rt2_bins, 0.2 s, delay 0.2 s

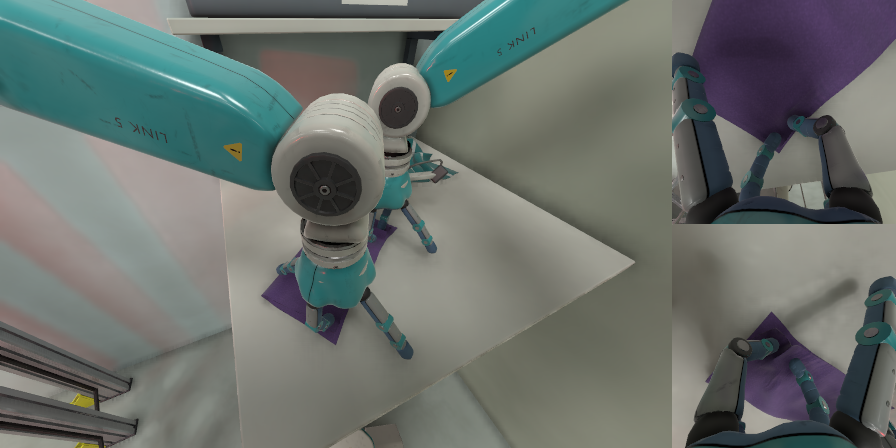R 446 -115 14, 0 -1 -100, -76 65 0, 21, tips 0 -17 123, 96 0 109, 0 18 123, -96 0 109. L 304 -23 14, 1 0 -100, 76 -65 1, 15, tips 0 15 123, 96 0 109, 0 -14 123, -96 0 109. Base. Head -6 42. Camera 159 -9 297, 74 -8 -67, -10 -99 0

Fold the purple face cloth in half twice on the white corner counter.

0 132 123 128 128 128 128 208 128 127 129 128 128 128 128 128 128 128 128 128 125 130 128 128 128 128 216 128 128 128 128 128 128 128 128 128 128 128 128 128 128 128 128 128
